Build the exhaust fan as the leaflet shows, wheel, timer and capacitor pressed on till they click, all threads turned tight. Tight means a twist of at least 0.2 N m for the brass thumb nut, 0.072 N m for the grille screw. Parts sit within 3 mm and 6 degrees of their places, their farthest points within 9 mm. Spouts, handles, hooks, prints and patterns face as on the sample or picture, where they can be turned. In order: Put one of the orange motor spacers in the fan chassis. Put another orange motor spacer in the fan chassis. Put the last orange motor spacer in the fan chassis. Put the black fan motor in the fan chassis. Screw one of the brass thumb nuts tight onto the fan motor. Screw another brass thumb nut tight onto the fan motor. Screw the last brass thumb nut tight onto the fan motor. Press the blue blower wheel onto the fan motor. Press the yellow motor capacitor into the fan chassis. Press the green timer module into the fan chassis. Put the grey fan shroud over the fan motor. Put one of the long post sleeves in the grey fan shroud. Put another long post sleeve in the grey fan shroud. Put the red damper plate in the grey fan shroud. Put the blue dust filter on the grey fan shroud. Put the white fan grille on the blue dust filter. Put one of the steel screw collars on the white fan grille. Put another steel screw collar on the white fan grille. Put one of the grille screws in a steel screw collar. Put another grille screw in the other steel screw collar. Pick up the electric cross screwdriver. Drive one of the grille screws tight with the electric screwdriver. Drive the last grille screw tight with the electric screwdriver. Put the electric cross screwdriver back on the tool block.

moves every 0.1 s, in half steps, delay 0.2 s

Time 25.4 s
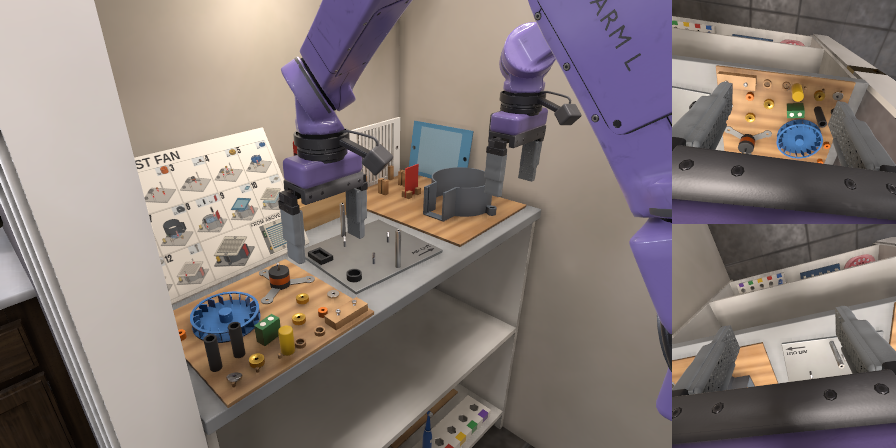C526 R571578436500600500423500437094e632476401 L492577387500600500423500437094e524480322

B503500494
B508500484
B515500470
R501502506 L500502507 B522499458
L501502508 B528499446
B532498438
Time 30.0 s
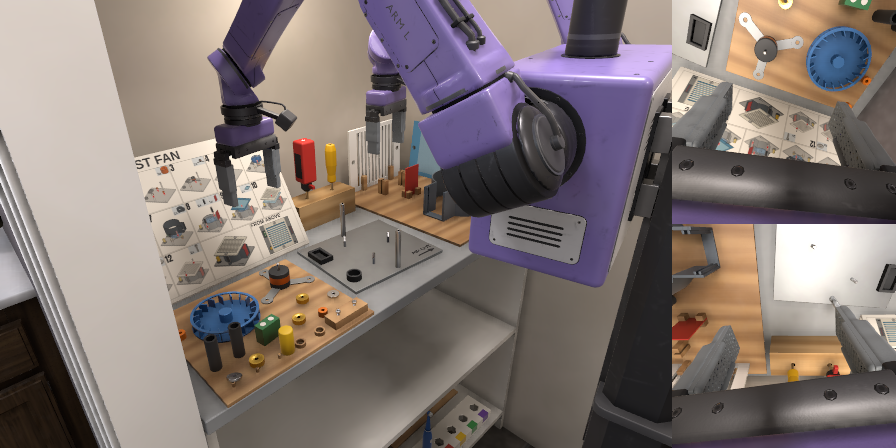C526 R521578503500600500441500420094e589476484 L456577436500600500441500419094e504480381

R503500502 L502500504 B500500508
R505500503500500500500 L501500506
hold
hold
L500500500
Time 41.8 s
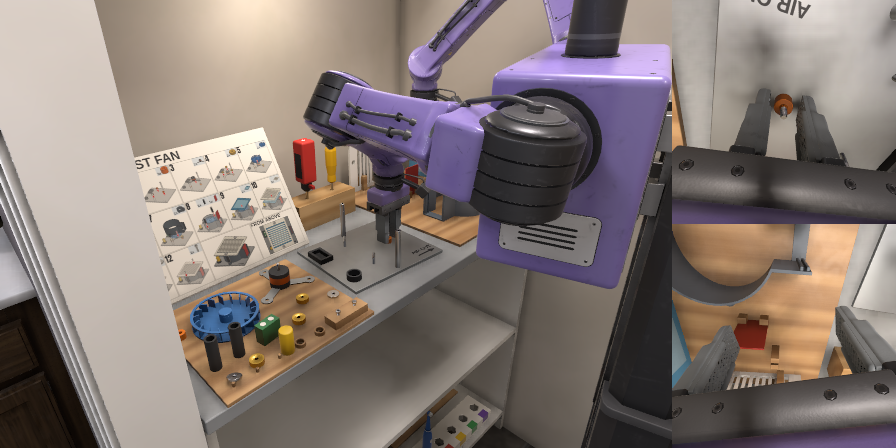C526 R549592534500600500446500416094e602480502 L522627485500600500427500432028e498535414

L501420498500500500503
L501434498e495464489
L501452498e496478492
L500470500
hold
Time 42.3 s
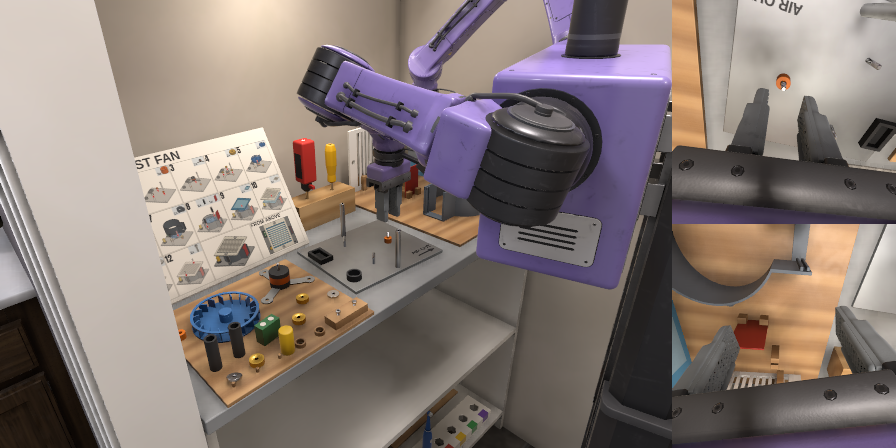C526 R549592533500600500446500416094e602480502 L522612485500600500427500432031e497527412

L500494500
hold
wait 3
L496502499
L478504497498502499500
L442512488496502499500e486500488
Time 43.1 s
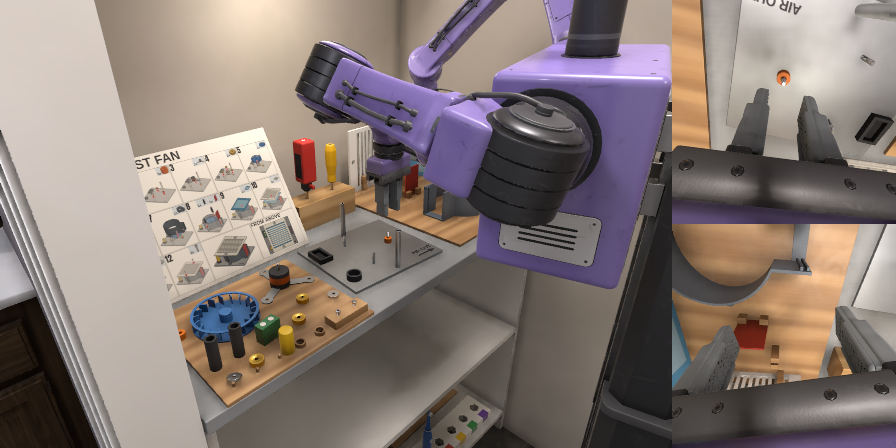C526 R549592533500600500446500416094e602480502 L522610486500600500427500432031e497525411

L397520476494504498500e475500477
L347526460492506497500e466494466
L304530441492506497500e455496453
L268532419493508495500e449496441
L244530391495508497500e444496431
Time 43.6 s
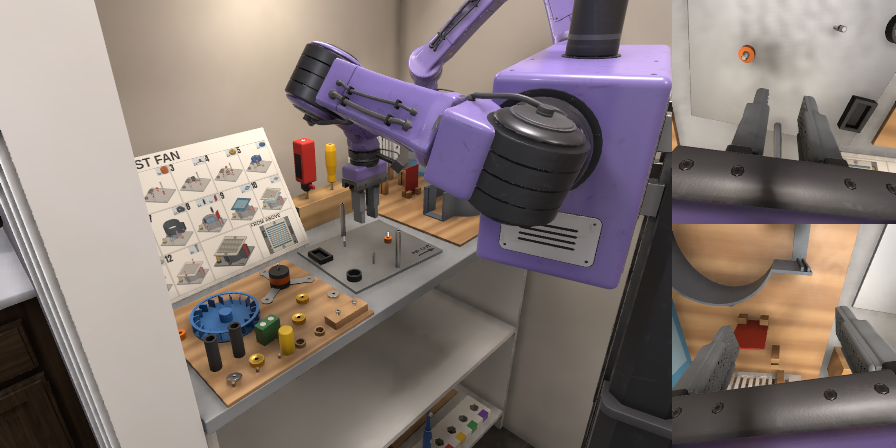C526 R549592534500600500446500416094e602480502 L505613482501600497425498434031e493525408

L231524365498510496500e444496421
L231518340501510498500e445496415
L244510322504512501500e449498412
L265504313505512503500e458498414
L295498315505512506500e465500418
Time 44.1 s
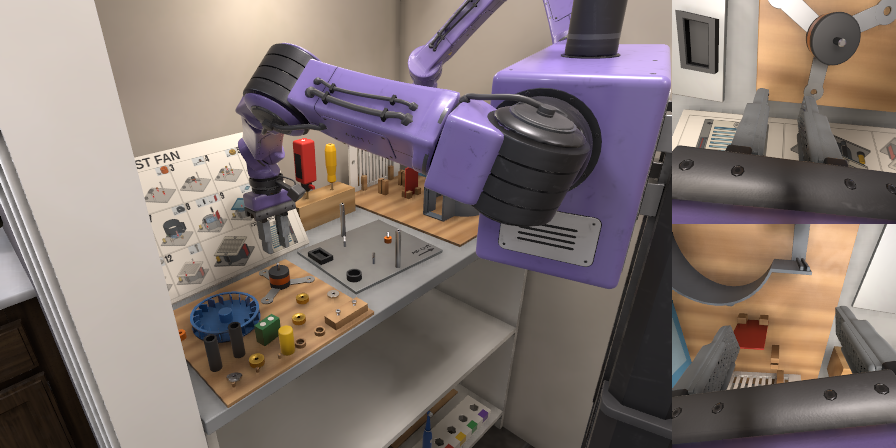C526 R549592534500600500446500416094e602480502 L454619458504600495422500438031e482525394

L330494328504512508500e472500429
L368492354504510508500e480500442
L407492389503508507500e486500458
L444494431
hold
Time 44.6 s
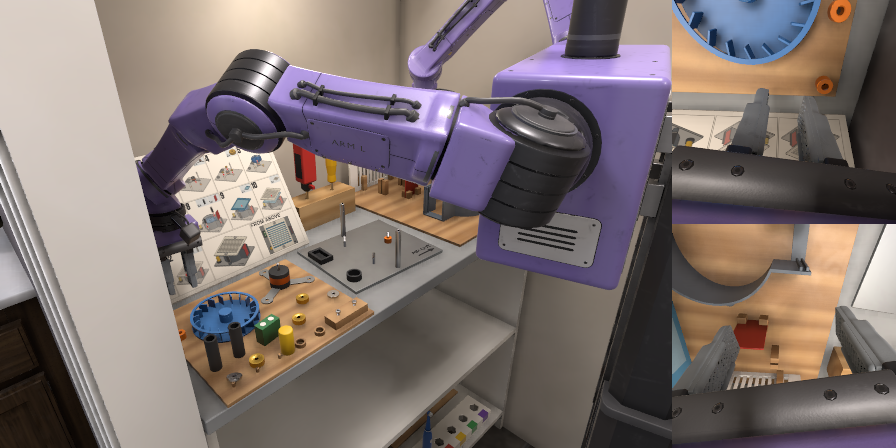C526 R549592533500600500446500416094e602480502 L417618425500600499417499444031e475525379

hold
hold
hold
hold
L501514498
L501528498499500502500
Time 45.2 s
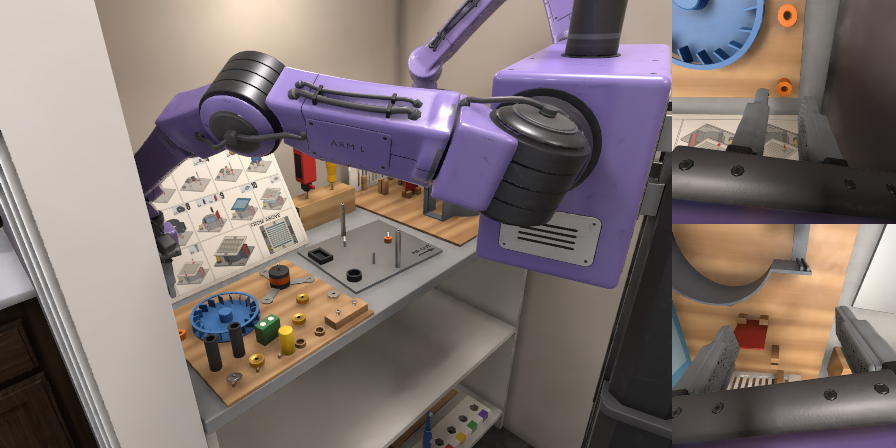C526 R549592533500600500446500416094e602480502 L412618418499600499416498445031e474525375

L500546497
L498554499
L498552499
L500542500
L500526500
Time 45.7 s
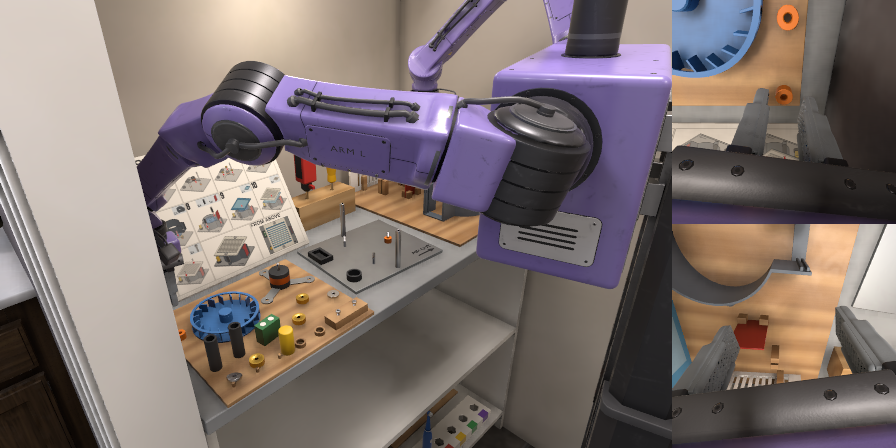C526 R549592533500600500446500416094e602480502 L412623418498600498416497445031e474528376

hold
hold
L500500500500500500470
hold
hold
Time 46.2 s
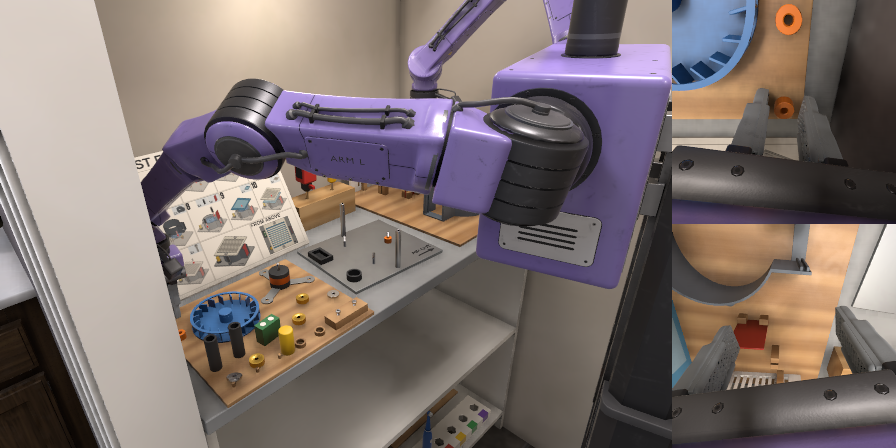C526 R549592533500600500446500416094e602480502 L412629418498600498416497445031e473532378

hold
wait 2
L502484501
L503470502500502500500
L520456514500508500500
L541452529500512500500
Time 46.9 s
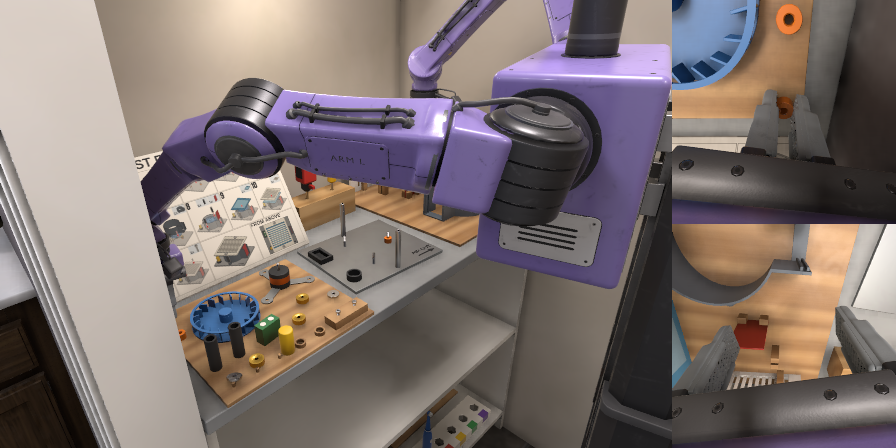C526 R549592533500600500446500416094e602480502 L412628418498600498416497445016e473532378

L571460553500516500500
L594470572500518497500
L608480582500520497500
L613486586500520497500
L615488587501520498500e531458539
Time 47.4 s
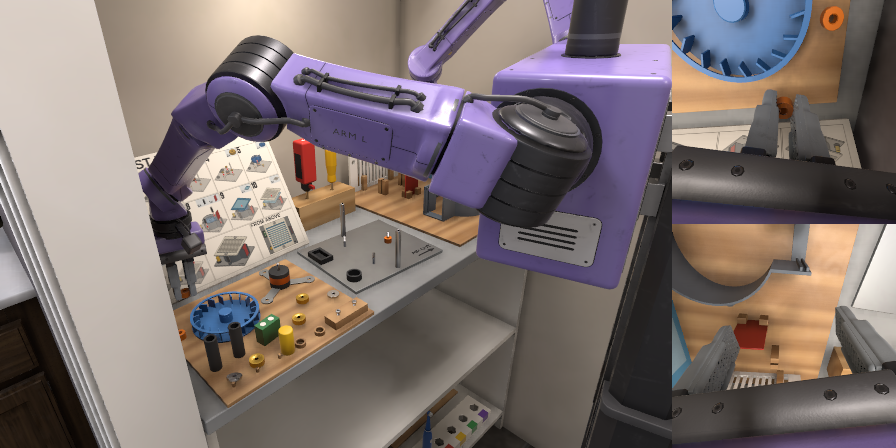C526 R549592533500600500446500416094e602480502 L423620426498600498412497453016e476521378

L617488588501518498500e531466542
L617488588501518498500
L618488589501520498500
L615488590501520498500
L617488588500520497500
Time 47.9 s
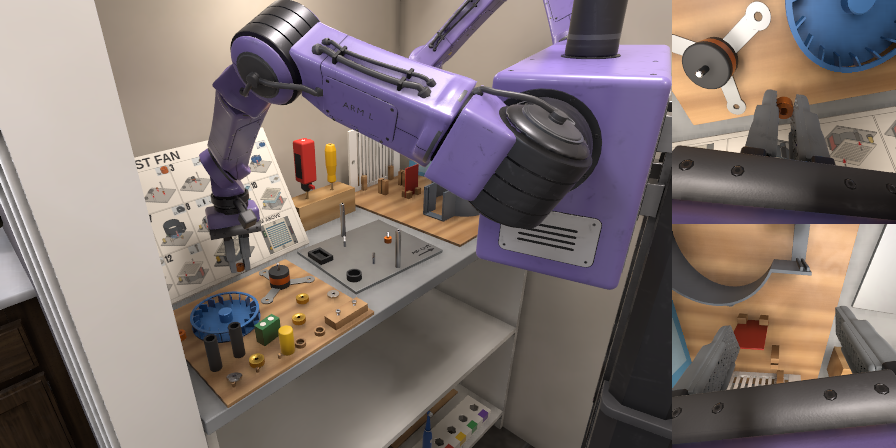C526 R549592533500600500446500416094e602480502 L446618444498600499406498465016e482513387

L617488588500520497500
L617488588501520498500
L617488588501520498500
L617488588500520500500e547504555
L617488588500518500500
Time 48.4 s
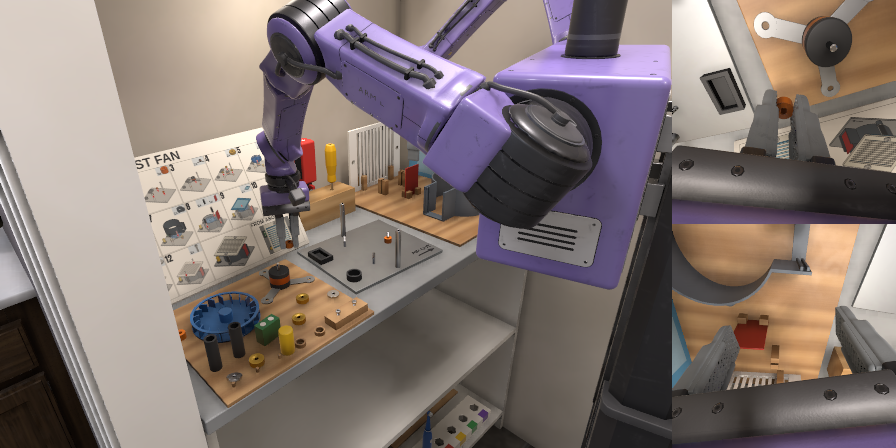C526 R549592533500600500446500416094e602480502 L469615462499600499402499479017e491509398

L613492586501518498500
L600506576501518498500e534532549
L581524562501518498500e514548535
L553536540501516498500e495554521
L528538523e491546513
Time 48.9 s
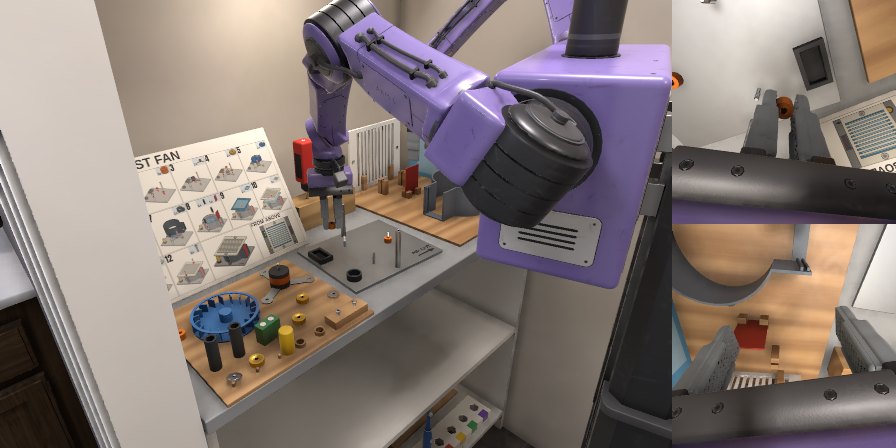C526 R549592534500600500446500416094e602480502 L491614478499600499400499491017e500511409

L511528508
hold
L503506500500502500500
hold
L500500500
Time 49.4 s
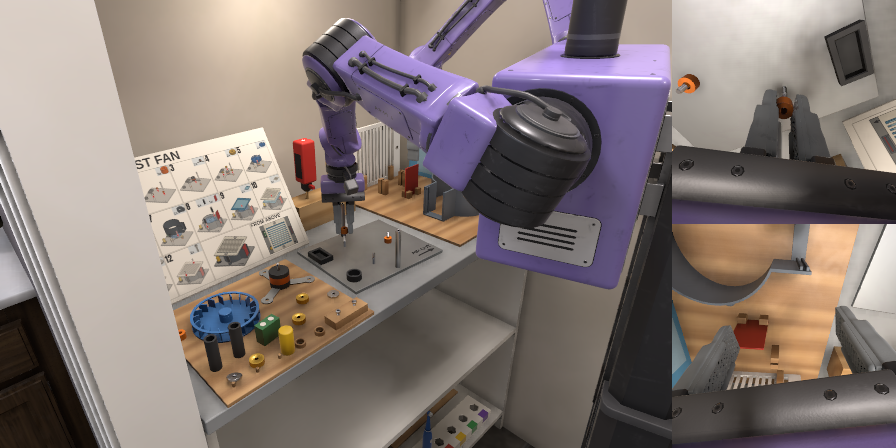C526 R548592533500600500446500416094e602480502 L497620482500600500400500497017e500519412

hold
L498502499
L498506499
L498508499
hold
L497506500
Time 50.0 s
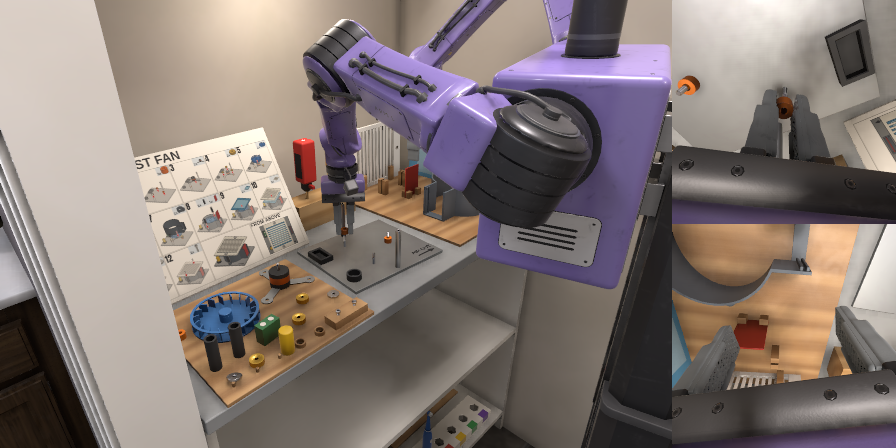C526 R549592533500600500446500416094e602480502 L497620482500600499400500498017e500520412

L498508499
L498512499
L500514500
L500514500
L500516500
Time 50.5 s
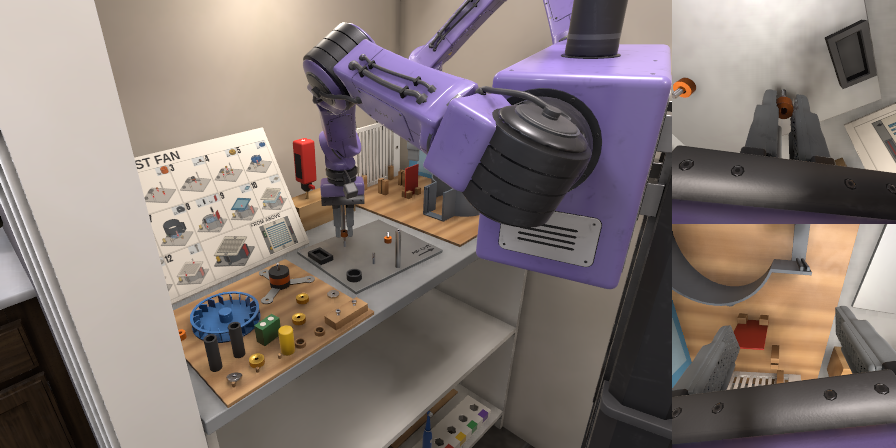C526 R549592533500600500446500416094e602480502 L496622482500600499400500498017e500521413

L500516500
L500516500
L500514500e496512499
L500516500e492516497
L500518500e491518496
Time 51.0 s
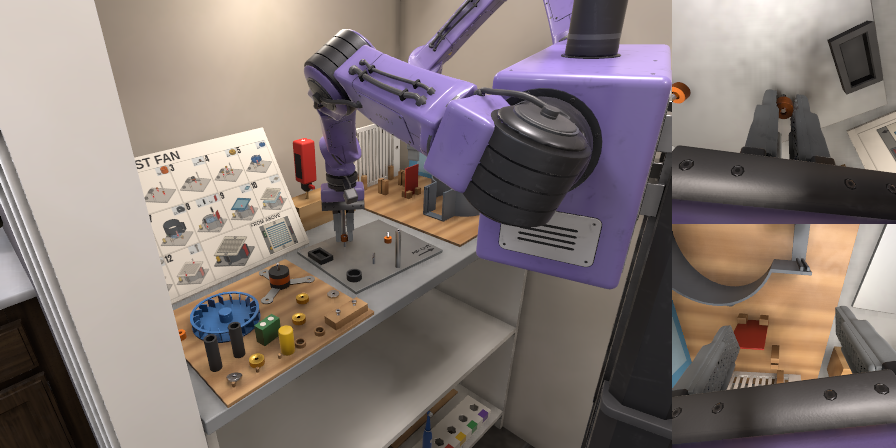C526 R549592533500600500446500416094e602480502 L496625482500600499400500498017e500523413

L499518502e492518497
L500514500e494514498
Le496510499
hold
hold
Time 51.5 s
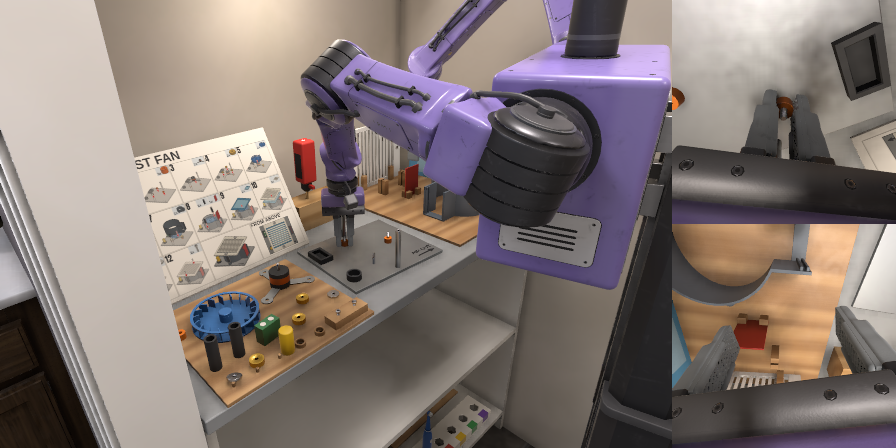C526 R549592533500600500446500416094e602480502 L496628482500600499400500498017e498526413

hold
L500500500500500500511
hold
hold
hold
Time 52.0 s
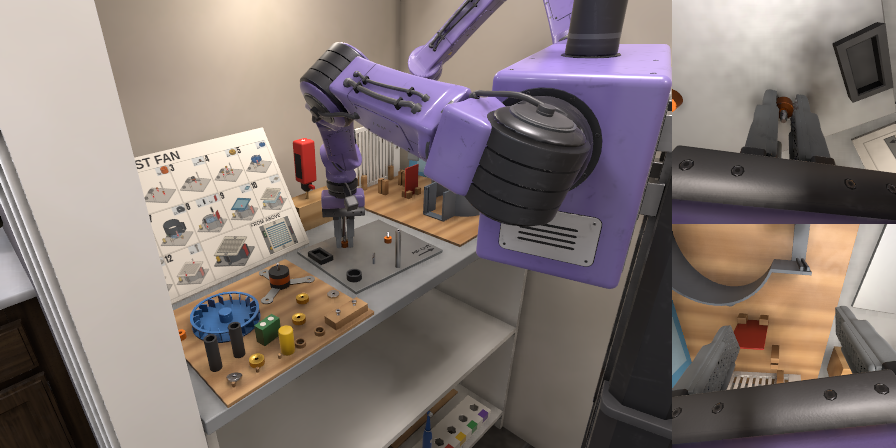C526 R549592533500600500446500416094e602480502 L496629482500600499400500498017e498527413

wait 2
L500484500
L500468500500498500500
L497448498502488501500
L493438493502476501500
L477446474502464501500
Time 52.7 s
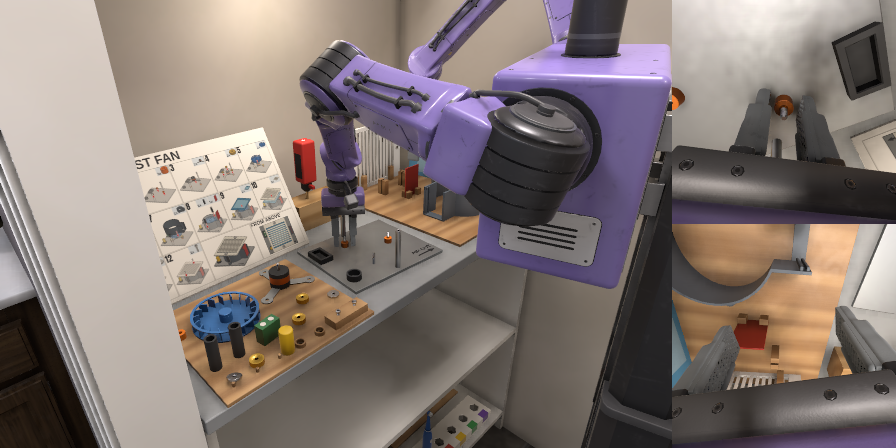C526 R549592534500600500446500416094e602480502 L496627482500600499400500498028e498526413

L458460453500456500500
L440476435500452500500e472454450
L432484427500450500500
L430486423500450500500
L428488422500450500500
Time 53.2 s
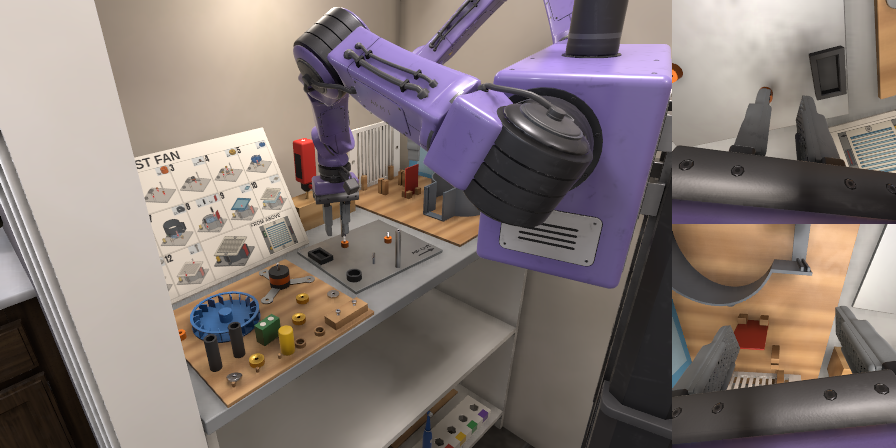C526 R549592534500600500446500416094e602480502 L491618477499600500403499475028e496515407

L430488423499450502500
L430488423499450502500
L430488423499450502500
L428488422500448500500e482474450
L428488422502448501500e482476450
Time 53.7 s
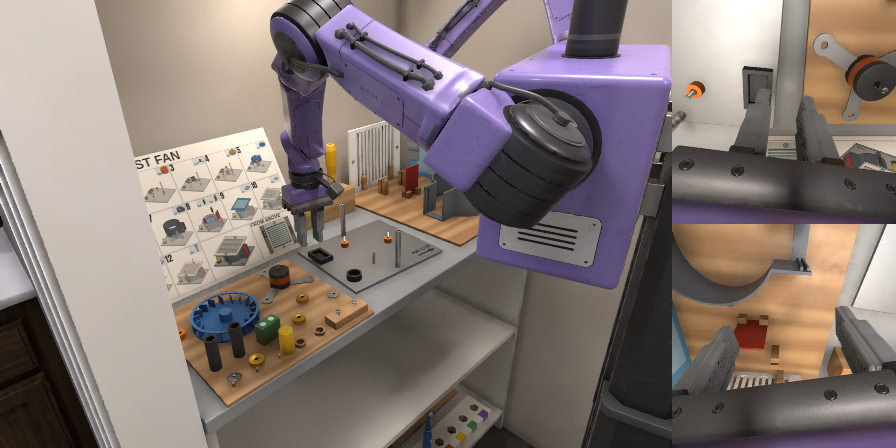C526 R549592533500600500446500416094e602480502 L477615461499600500418499443028e492508398

L428488422500448500500e483480451
L428486422499450502500e486480454
L430488423499450502500e488484455
L430488423499450502500
L431488421499450502500
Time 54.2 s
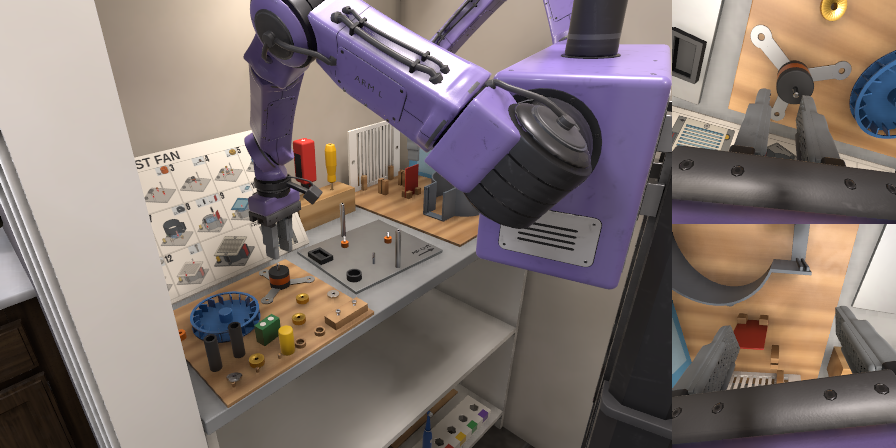C526 R549592533500600500446500416094e602480502 L462613446498600500443499418028e488503388

L428488422500450503500
L428488422500448503500
L428488422502448501500
L430486423500450500503
L430486423500450500500
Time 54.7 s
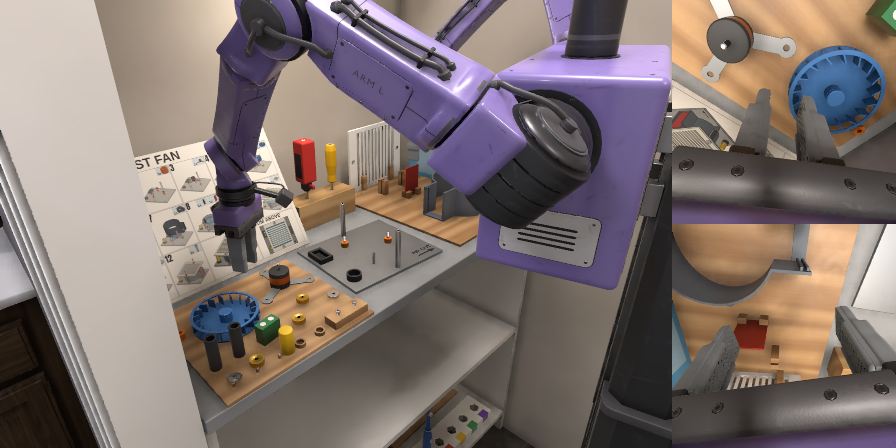C526 R549592533500600500446500416094e602480502 L448611431497600499474498403028e486500380

L430488423499450502500e488502465
L431492424500448503500
L435498426500450503500
L442510437500450503500
L451524448499450502500
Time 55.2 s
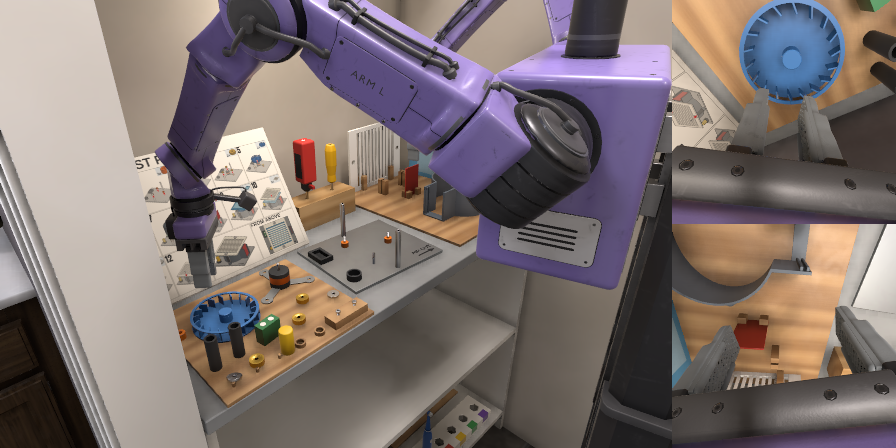C526 R549592533500600500446500416094e602480502 L434608416497600498509499400031e484500372

L465538463500454500500
L476546475499460502500
L488544486500468503500
L495536494500478503500
L498522499502486501500
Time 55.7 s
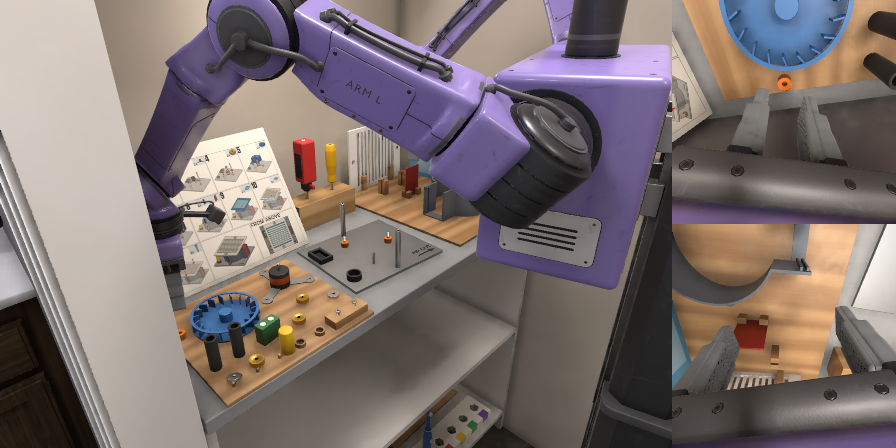C526 R549592533500600500446500416094e602480502 L424613405497600498541499409031e481505371

L501512498500494500500
hold
hold
hold
L500512500
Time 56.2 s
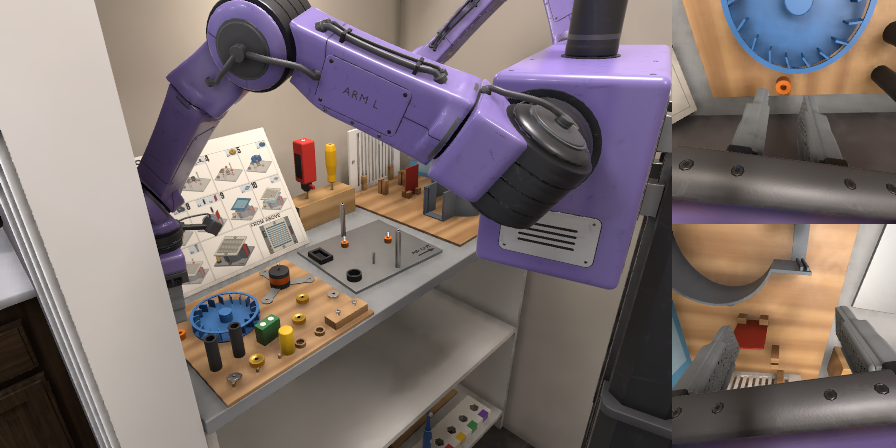C526 R549592533500600500446500416094e602480502 L424618405497600497551499414031e480507373

L500528503
L500544503
L500554503
L500550500
L500542500
L501526498
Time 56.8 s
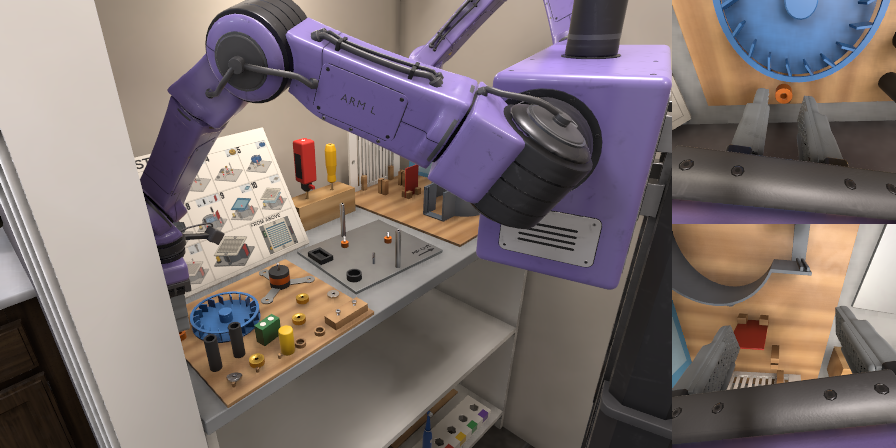C526 R549592533500600500446500416094e602480502 L424623405497600497551499414031e478511375

L500512500
hold
L500500500500500500470
L500500500
hold
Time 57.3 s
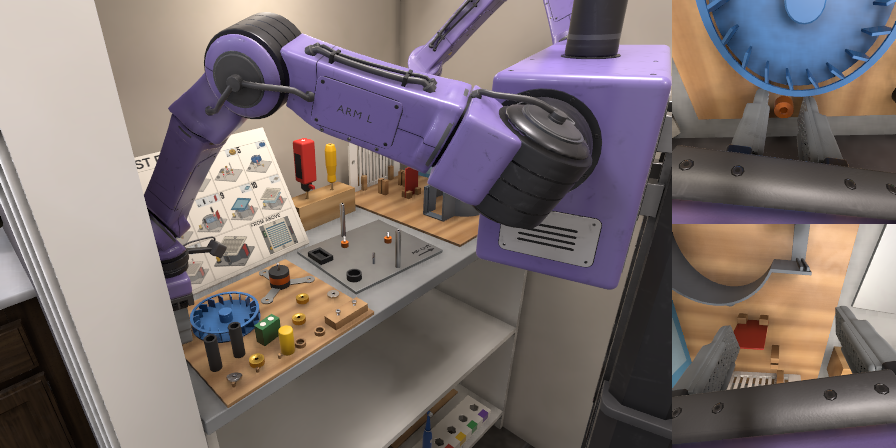C526 R549592533500600500446500416094e602480502 L424629405497600497551499414031e477515376

hold
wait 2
L500484500500502500500
L502468501500504500500e505478486
L510444507500510500500
L526430516500518500500
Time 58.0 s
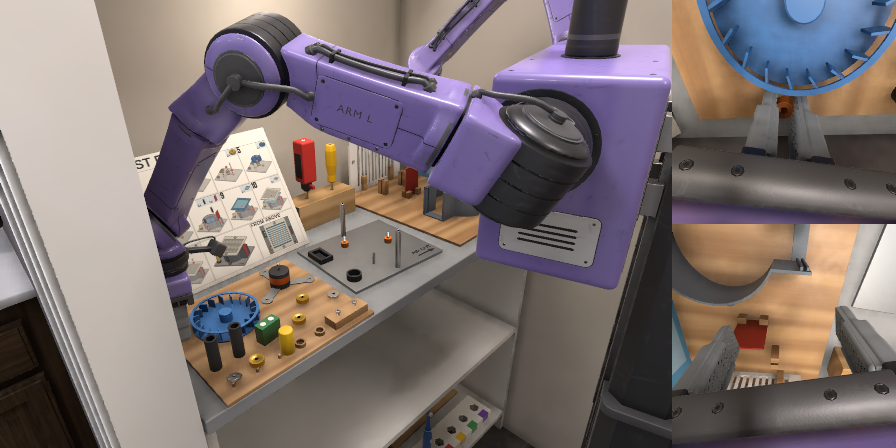C526 R549592533500600500446500416094e602480502 L424628405497600497550499414016e477515376

L558442536500524500500
L588462555500528500500
L609484571501528498500
L618494576501530498500
L621498579500530497500e542466545
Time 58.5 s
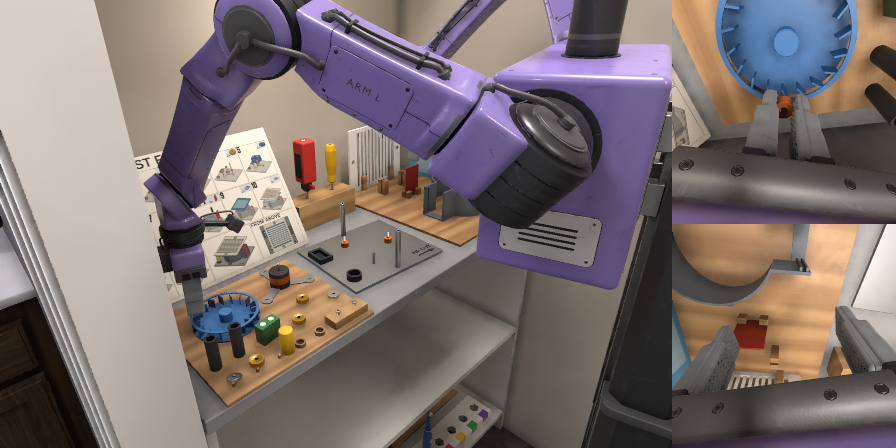C526 R549592533500600500446500416094e602480502 L433618411496600498538500408016e482504375

L624498578498530499500e544470549
L624498578500528500500
L624498578500528500500
L624498578501528498500
L624498578501530498500
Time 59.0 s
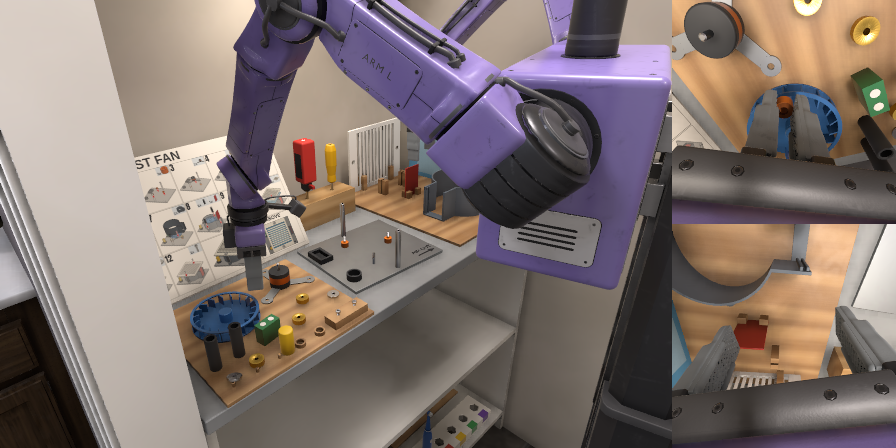C526 R549592533500600500446500416094e602480502 L457617427496600499519499402016e491497385

L622498577501530498500
L622500577500530500500
L622498577500530500500
L624498578500530500500e554500548
L624498578501530498500e544506541
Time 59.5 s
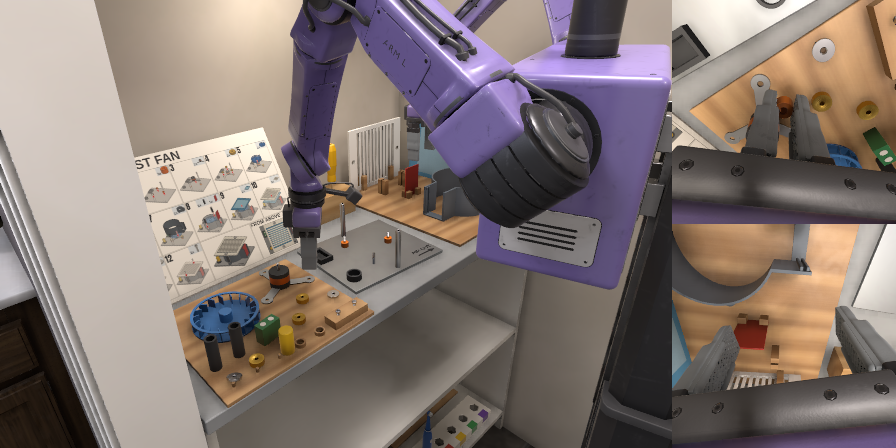C526 R549592533500600500446500416094e602480502 L482616442496600500498500400016e502494396

L620500576501528498500e527514534
L611502569501526498500e512520528
L595506560501524498500e500526524
L567516543501520498500e491530520
L540522526500514500500e487530518
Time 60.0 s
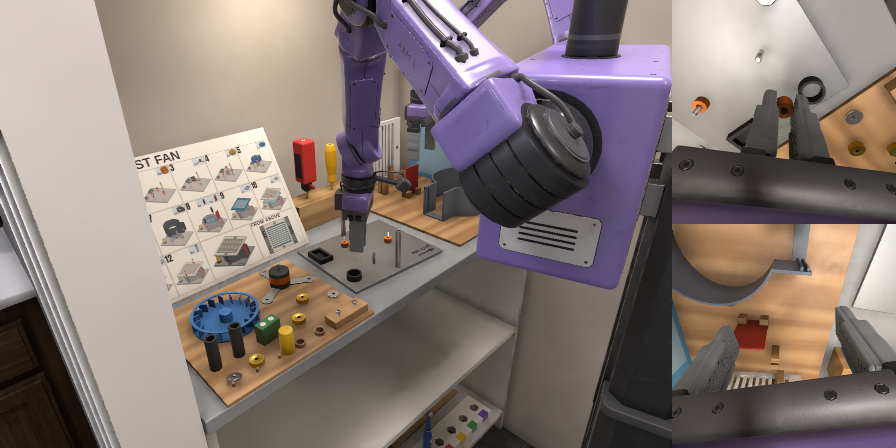C526 R549592533500600500446500416094e602480502 L505616457496600500479499402016e511495405

L519522511500508500500
hold
hold
hold
hold
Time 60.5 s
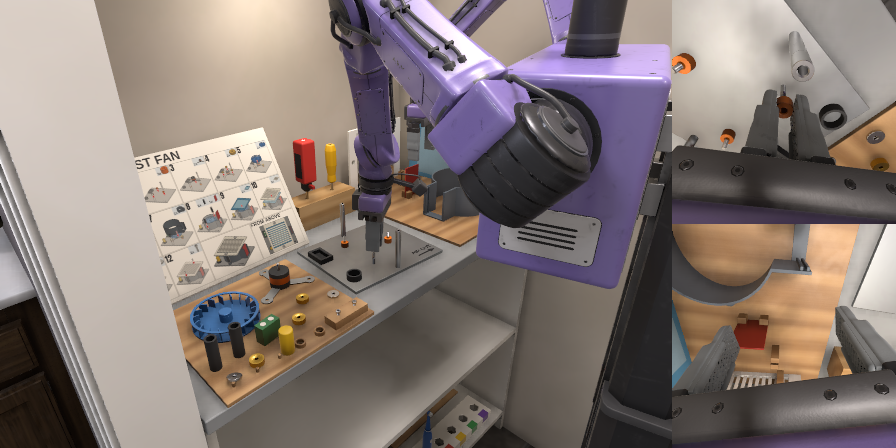C526 R549592534500600500446500416094e602480502 L512620461496600501471500404016e509500408

L500502500
L500506500
L500512500
L498514499e493512503
L497514500502502501500e489512502
L497514500e489514502
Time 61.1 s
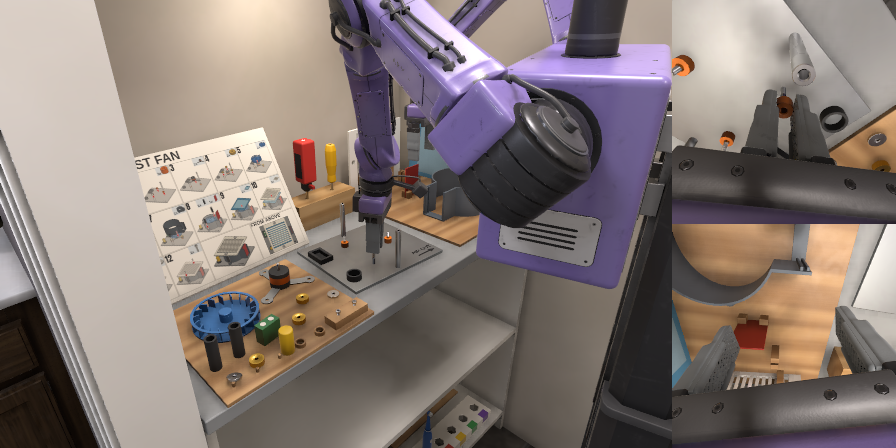C526 R549592533500600500446500416094e602480502 L512621461496600501471500404016e509501408

L500514500e490512503
L500518500
L500516500
L500516500e492514504
L500516500e490514503
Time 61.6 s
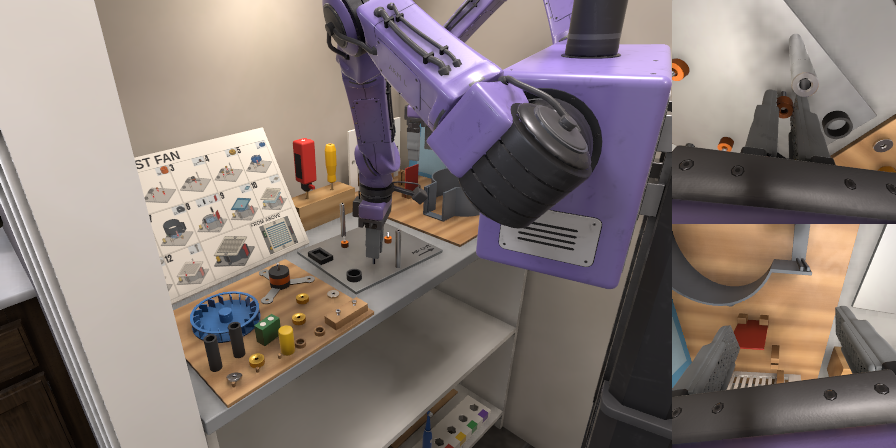C526 R549592533500600500446500416094e602480502 L512624462496600501470500405016e507503409

L500516500e489516502
L500516500e490516503
L500516500
L500514500
hold
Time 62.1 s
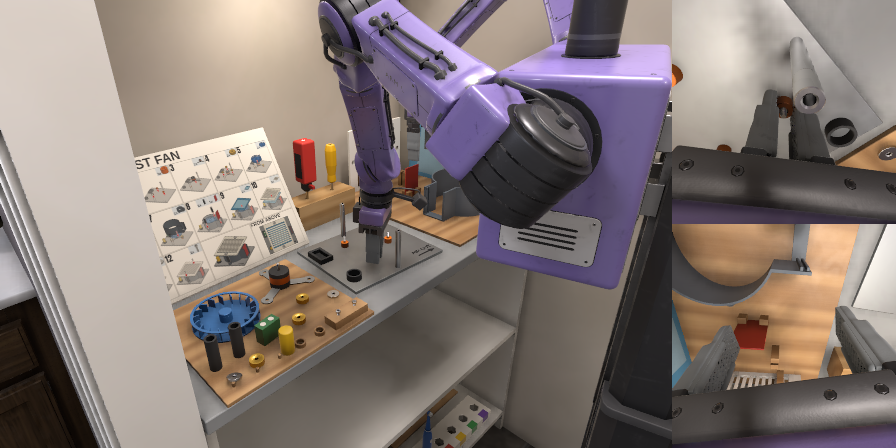C526 R549592533500600500446500416094e602480502 L512627462496600501470500405016e506506410

hold
hold
L498500499500500500512
hold
hold
hold
